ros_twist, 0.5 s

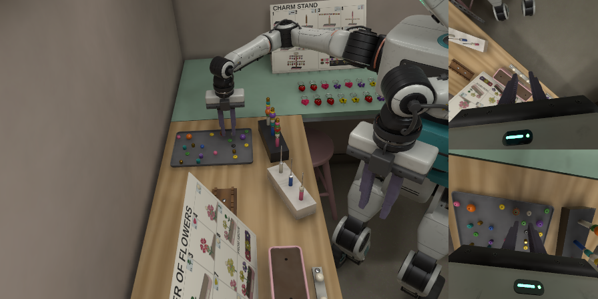R 282 -584 49, 0 0 -100, -63 77 0, 26. L 520 20 298, 0 0 -100, 0 100 0, 30. Base. Camera 1020 138 864, -53 -54 -66, -66 75 -9

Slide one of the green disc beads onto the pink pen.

right_twist: {linear: {x: 0.000, y: 0.005, z: -0.060}, angular: {x: 0.00, y: 0.00, z: 0.00}}
right_gripper: {position: 0.026}
left_twist: {linear: {x: 0.000, y: 0.000, z: 0.000}, angular: {x: 0.00, y: 0.00, z: 0.00}}
left_gripper: {position: 0.030}
cmd_vel: {linear: {x: 0.000, y: 0.000}, angular: {z: 0.000}}
